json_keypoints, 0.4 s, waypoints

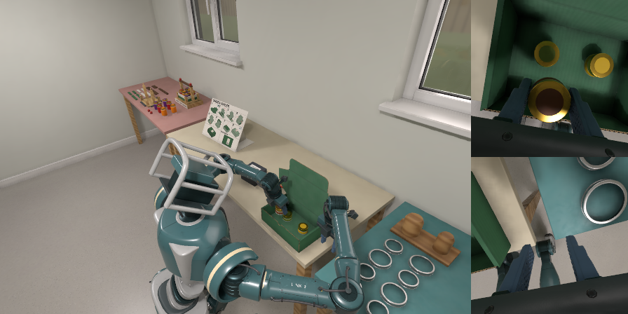R 457 -262 938, -4 0 -100, -8 -100 0, 44. L 466 19 913, 31 -1 -95, -2 -100 0, 47. Base. Camera -177 -657 1829, 44 71 -55, 82 -57 -8
{"right": {"points": [462.4, -262.1, 1057.9, 459.8, -230.1, 938.0, 454.9, -293.6, 938.0]}, "left": {"points": [428.5, 19.3, 1027.3, 465.3, -15.0, 913.2, 466.5, 52.3, 913.3]}, "base": [0.0, 0.0, 0.000]}

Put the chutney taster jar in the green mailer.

{"right": {"points": [462.6, -261.8, 1057.9, 459.9, -229.8, 938.0, 455.0, -293.3, 938.1]}, "left": {"points": [428.6, 19.0, 949.3, 465.4, -10.1, 835.2, 466.3, 47.4, 835.3]}, "base": [0.2, 0.3, 0.000]}
